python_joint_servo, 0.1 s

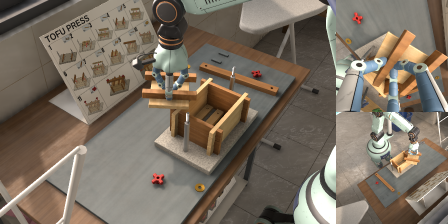R joints -15 8 99 -3 62 74, 430 116 194, 1 0 -100, 54 -84 0, 10, tips 0 -20 146, 6 8 142, -6 8 142. Torso joints 181. Base. Camera -28 767 848, 43 -60 -68, -81 -59 1
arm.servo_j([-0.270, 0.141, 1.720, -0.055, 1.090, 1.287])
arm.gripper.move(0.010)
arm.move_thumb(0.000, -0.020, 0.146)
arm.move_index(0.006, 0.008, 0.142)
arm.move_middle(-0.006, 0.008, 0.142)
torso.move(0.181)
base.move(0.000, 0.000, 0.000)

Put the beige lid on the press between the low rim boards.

arm.servo_j([-0.216, 0.022, 1.887, -0.050, 1.043, 1.538])
arm.gripper.move(0.000)
arm.move_thumb(0.000, 0.007, 0.131)
arm.move_index(-0.002, -0.012, 0.132)
arm.move_middle(0.003, -0.012, 0.131)
